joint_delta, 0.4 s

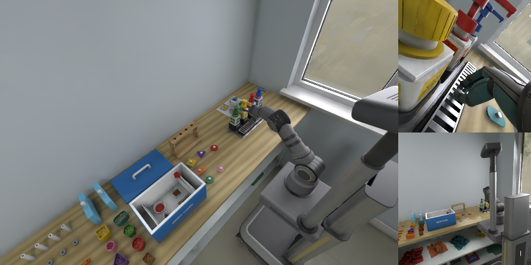R joints 3 49 -28 85 -28 30 98, 537 -296 48, 18 -5 -98, 0 -100 5, 4, tips 13 30 104, 21 46 105, 5 46 106. Torso joints 581. Base. Camera 31 675 1059, 52 -44 -74, -70 -72 -6

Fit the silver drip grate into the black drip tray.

R508525513463505534484496t501506498i498497498m500497498 B500500500
